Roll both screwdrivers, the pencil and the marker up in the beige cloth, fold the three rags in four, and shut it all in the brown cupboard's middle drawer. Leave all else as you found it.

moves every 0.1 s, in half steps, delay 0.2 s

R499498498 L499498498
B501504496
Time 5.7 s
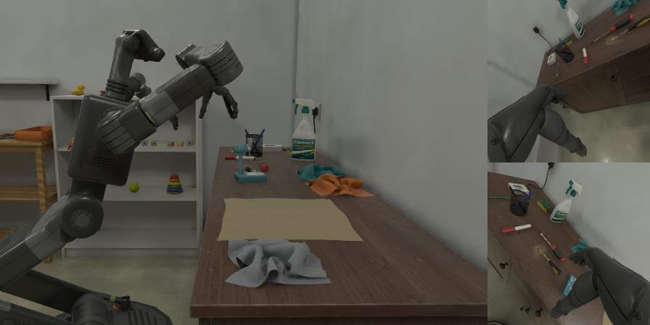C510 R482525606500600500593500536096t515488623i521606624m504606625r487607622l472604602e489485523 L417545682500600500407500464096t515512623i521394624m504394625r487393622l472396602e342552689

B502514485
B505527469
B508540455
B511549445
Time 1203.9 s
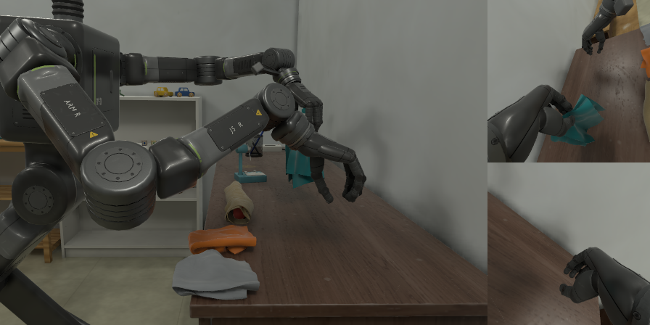C510 R550552438524597505597476508020t515529625i521564625m504565625r487564622l472567609e460536381 L542530513500600500427500569000t515458622i521444625m504444625r487448621l472447610e472487589

R474498503499502488500 L469490536501470502500
R473498501498504486500 L469492536501470502500
R473498501498504486500 L468492534500470500500e472482527
R471500502501502487500 L468490534500468500500e474484524
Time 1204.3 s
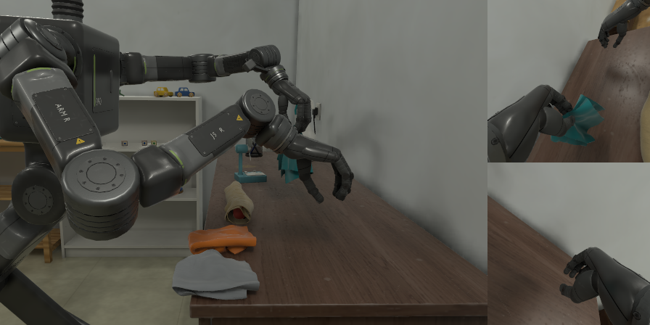C510 R545552438531595504595469506020t515529625i521564625m504565625r487564622l472567609e455539379 L537529519500600500416500555000t515458622i521444625m504444625r487448621l472447610e467485595

R471500502501502487500 L468488534502468499500
R473500501499502488500 L469490536502470499500
R474498503498502486500e477508492 L469490536500470500500
R474498503499502488500e477508492 L469492536500470500500
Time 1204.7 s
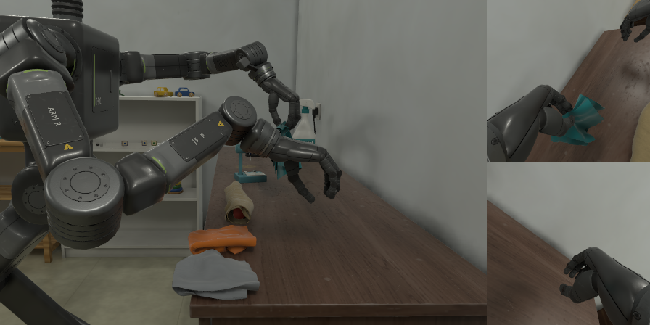C510 R540552438540591503591460504020t515529625i521564625m504565625r487564622l472567609e450541377 L530527527500600500406500534000t515458622i521444625m504444625r487448621l472447610e461482600

R476500503501502487500e477510494 L471492531501472502500
R477498500501502489500 L474492526501476502500
R484500501500502492500 L480492518500484500500
R489498499 L487494512500490500500
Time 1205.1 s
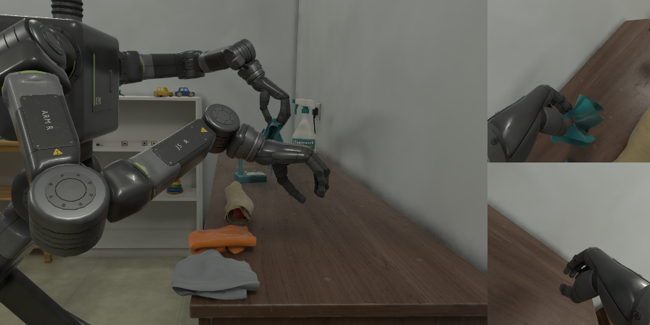C510 R536552439547588502588453503020t515529625i521564625m504565625r487564622l472567609e445543376 L525526533500600500401500517000t515458622i521444625m504444625r487448621l472447610e457482603

hold
hold
hold
hold
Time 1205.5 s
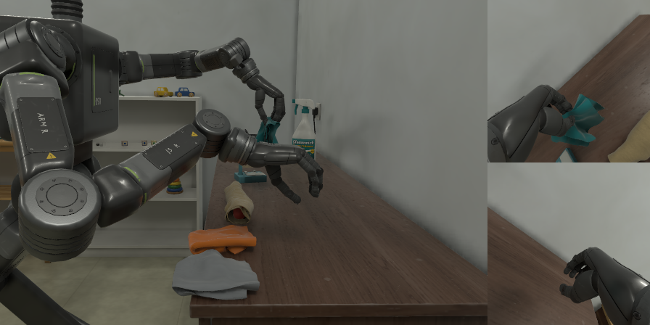C510 R535552439549587502587451503020t515529625i521564625m504565625r487564622l472567609e444544375 L523526535500600500401500511000t515458622i521444625m504444625r487448621l472447610e456482604

hold
hold
R499498498 L499498498
hold
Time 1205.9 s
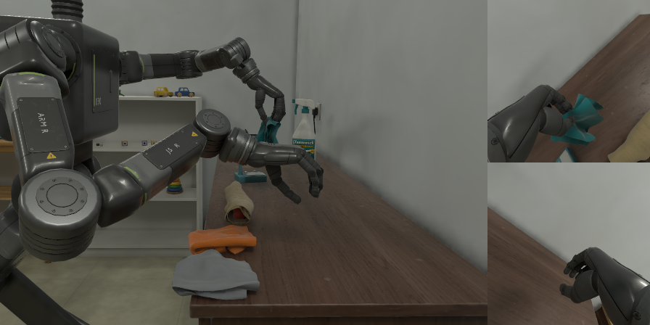C510 R535552439549587502587451503020t515529625i521564625m504565625r487564622l472567609e444544375 L523526535500600500401500511000t515458622i521444625m504444625r487448621l472447610e456482604

hold
hold
hold
hold
